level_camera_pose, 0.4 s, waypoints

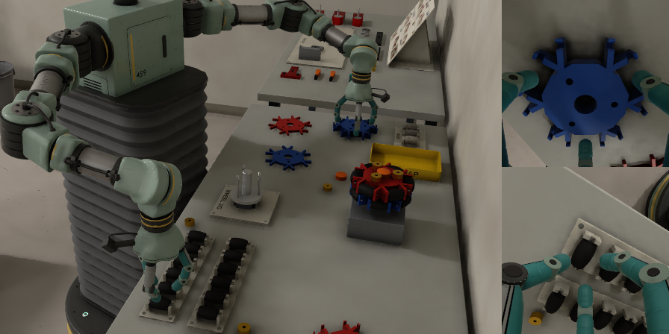R -156 769 864, 0 100 0, 27 0 96, 37, tips 0 -27 146, 23 13 147, -23 13 147. L 361 805 1706, 0 100 0, -10 0 -99, 109, tips 0 63 147, 54 -31 146, -54 -31 146. Base. Camera 1651, 1 50 87, 100 -2 0
R461692466500600500527500596037t500500500i500500500m500500500 L590701676500600500490500401109t500500500i500500500m500500500 B500500500

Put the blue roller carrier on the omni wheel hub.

L590703676500600500490500401109
